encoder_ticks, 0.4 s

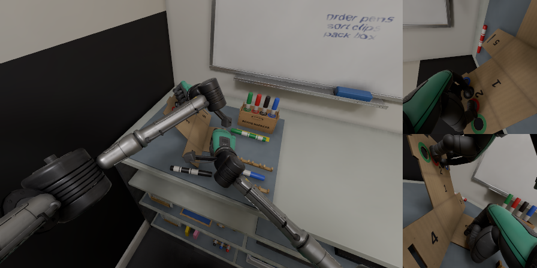R joints 22 18 -40 103 -28 -54 70, 580 -61 20, 53 14 -84, 84 -21 50, 0, tips 21 44 80, 17 48 125, 6 44 74, -10 40 66, -22 39 60. L joints 68 3 -62 70 -7 -93 16, 649 70 133, 19 75 -63, -97 23 -1, 3, tips 17 -33 107, 19 -57 109, 6 -45 62, -10 -43 56, -22 -41 51. Torso joints 236. Base. Head -2 36. Camera 143 -3 491, 72 -3 -69, -3 -100 0
2298,2254,1597,3225,1728,1430,2843,0,21,44,80,17,48,125,6,44,74,-10,40,66,-22,39,60,2826,2086,1339,2843,1965,985,2232,3,17,-33,107,19,-57,109,6,-45,62,-10,-43,56,-22,-41,51,236,0,0,2048,2025,2460

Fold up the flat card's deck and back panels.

2299,2253,1596,3213,1731,1433,2844,0,21,44,80,17,44,124,6,44,74,-10,40,66,-22,39,60,2764,2173,1444,2903,2089,1083,2258,0,19,-40,103,20,-49,104,6,-45,62,-10,-43,56,-21,-41,51,234,0,0,2048,2025,2460
